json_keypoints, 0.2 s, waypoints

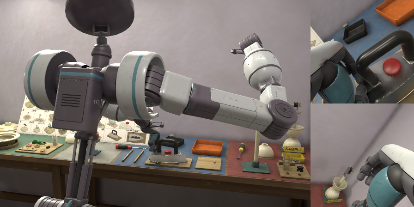R 762 -561 485, 34 -17 -93, 83 -41 38, 46, tips 22 25 153, 34 91 155, 9 91 154. L 623 -7 62, 0 0 -100, -100 -7 0, 0, tips 24 -45 134, 27 -68 136, 9 -56 79. Base. Camera -988 -625 677, 92 35 -20, 36 -93 0
{"right": {"points": [722.2, -540.5, 596.4, 734.9, -547.2, 472.7, 790.1, -574.0, 497.6], "thumb": [21.8, 24.5, 152.8], "index": [34.0, 91.2, 154.7], "middle": [9.2, 91.1, 154.1]}, "left": {"points": [623.0, -7.1, 182.3, 613.1, -7.6, 62.3, 633.0, -6.1, 62.3], "thumb": [24.2, -44.7, 134.3], "index": [27.3, -68.1, 136.1], "middle": [9.0, -56.2, 78.8]}, "base": [0.0, 0.0, 0.000]}

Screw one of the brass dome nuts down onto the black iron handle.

{"right": {"points": [723.0, -540.9, 595.4, 735.6, -547.6, 471.7, 790.7, -574.5, 496.5], "thumb": [21.7, 24.8, 152.8], "index": [34.0, 91.4, 154.1], "middle": [9.2, 91.2, 154.1]}, "left": {"points": [624.5, -5.8, 181.3, 614.7, -5.1, 61.3, 634.6, -6.2, 61.3], "thumb": [29.2, -75.6, 113.6], "index": [34.3, -40.6, 114.4], "middle": [9.0, -56.3, 78.9]}, "base": [0.1, 0.0, 0.000]}
